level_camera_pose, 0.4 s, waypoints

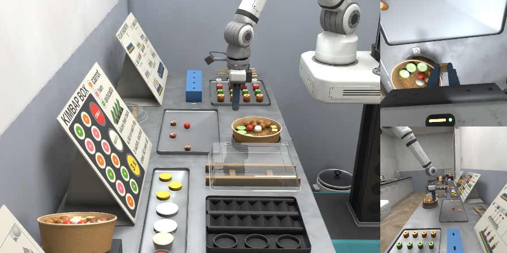R 142 567 1473, -1 100 0, 4 0 100, 16. Base. Camera 664, 0 40 92, 100 0 0
R535642618499600500504500600016 B500500500

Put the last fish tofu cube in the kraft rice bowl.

R553642600499600500508500600014
